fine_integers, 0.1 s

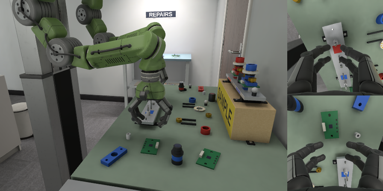R 412 -232 59, 1 1 -100, -100 6 -1, 55, tips 18 -36 138, 18 35 135, -18 34 135, -18 -34 135. L 377 95 91, 1 0 -100, 97 -26 0, 24, tips 18 20 146, 18 -20 147, -18 -19 146, -18 19 146. Base. Camera 520 -832 366, -20 92 -33, 98 21 -2
41190,-23192,5906,-21457,22836,-7,5468,1843,-3612,13787,1842,3456,13510,-1842,3393,13510,-1842,-3415,13508,37651,9512,9094,24927,19107,105,2383,1842,2001,14621,1842,-1982,14659,-1842,-1948,14626,-1842,1946,14626,0,0,0

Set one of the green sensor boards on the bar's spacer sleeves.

41580,-25202,4887,-21903,22503,-68,5549,1843,-3539,13591,1842,3597,13510,-1842,3479,13504,-1842,-3554,13502,37647,9524,9094,24928,19107,106,2380,1842,1934,14617,1842,-1940,14655,-1842,-1984,14636,-1842,1982,14636,-11,5,0
